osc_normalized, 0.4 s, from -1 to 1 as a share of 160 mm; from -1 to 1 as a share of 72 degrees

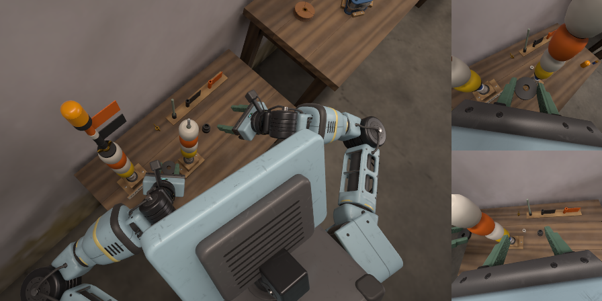R 564 -154 929, 62 34 -71, 49 -87 0, 72. L 518 76 861, 61 -35 -71, -51 -86 0, 41. Base. Camera 297 114 1698, 22 -26 -94, -47 -87 13

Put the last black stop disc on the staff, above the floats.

[0.000, 0.000, 0.000, 0.000, 0.000, 0.000, -0.31, 0.010, -0.086, 0.586, -0.001, 0.000, -0.131, 0.33, 0.000, 0.000, 0.000]
